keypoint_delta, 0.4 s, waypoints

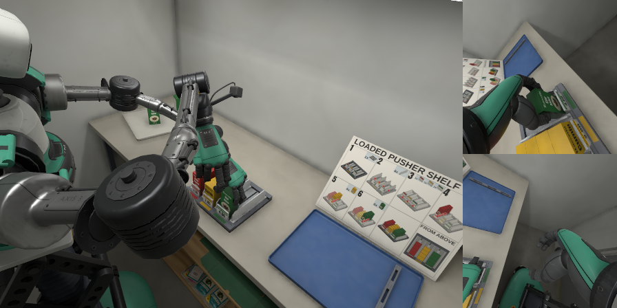R -17 438 492, -4 99 16, 46 16 -87, 51, tips 15 14 124, 24 80 126, 6 80 125, -10 40 66, -22 39 60. L 34 666 650, 3 99 11, -70 -6 71, 50, tips 16 -15 124, 23 -81 125, 7 -81 125, -10 -43 55, -22 -42 51. Base. Camera 772, 4 60 80, 100 -6 0

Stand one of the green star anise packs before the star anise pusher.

R499500500504501497500500505t500499500i500501500m500501500r500500500l500500499 L500510500502501482482499502t503458486i498523495m499522494r500501500l500500500 B500500500
